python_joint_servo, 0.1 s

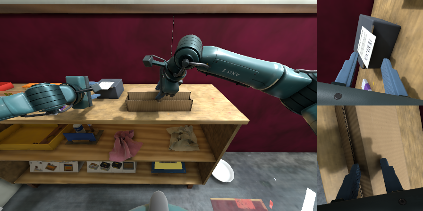R joints 100 27 -78 103 -103 76 -19, 514 0 92, 50 35 -79, 84 2 55, 35. L joints 101 72 -94 127 -149 58 -16, 547 279 89, 94 -2 -34, -34 0 -94, 40. Torso joints 191. Base. Head 0 34. Camera 117 0 297, 83 0 -56, 0 -100 0
right.servo_j([1.751, 0.475, -1.367, 1.792, -1.795, 1.318, -0.338])
right.gripper.move(0.035)
left.servo_j([1.754, 1.251, -1.648, 2.215, -2.592, 1.008, -0.281])
left.gripper.move(0.040)
torso.move(0.191)
base.move(0.000, 0.000, 0.000)
head.move(-0.001, 0.600)

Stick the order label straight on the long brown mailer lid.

right.servo_j([1.752, 0.429, -1.343, 1.658, -1.640, 1.384, -0.409])
right.gripper.move(0.033)
left.servo_j([1.797, 1.214, -1.714, 2.158, -2.603, 0.973, -0.262])
left.gripper.move(0.037)
torso.move(0.189)
